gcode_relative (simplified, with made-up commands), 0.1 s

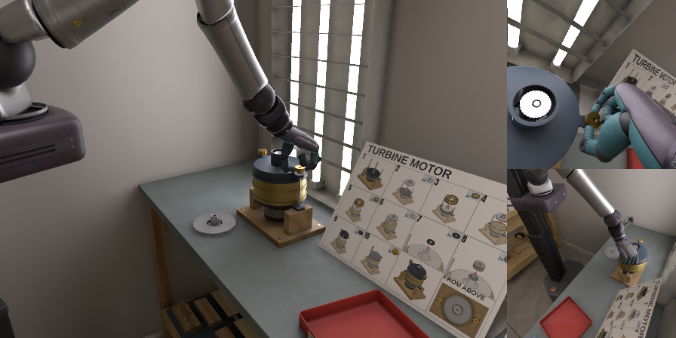R 615 -252 188, 0 0 -100, 78 -63 0, 11, tips 18 28 106, 18 63 108, 6 44 71, -10 40 64, -21 39 57. Base. Camera -192 -754 572, 72 59 -37, 63 -78 -1

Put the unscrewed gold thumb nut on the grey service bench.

G91 G1 X-1.5 Y0.1 Z7.5 A0.0 B0.0 C1.6 S0.0
